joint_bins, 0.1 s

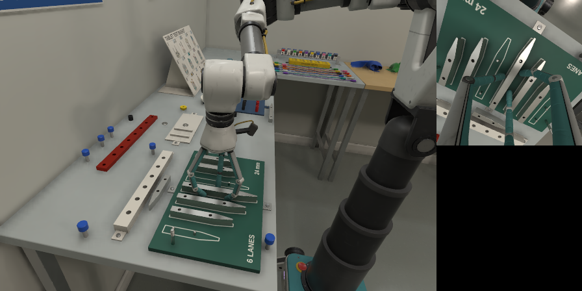R joints 80 8 -109 103 76 -75 9, 437 111 28, -2 -4 -100, 1 100 -4, 44, tips 0 -17 200, 29 17 200, -29 17 199. Torso joints 474. Base. Camera 378 591 473, 11 -84 -54, -98 -17 7

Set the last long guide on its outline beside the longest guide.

119 130 137 128 122 119 126 64 128 128 128 128 128 128 128 128 128 128 128 128 128
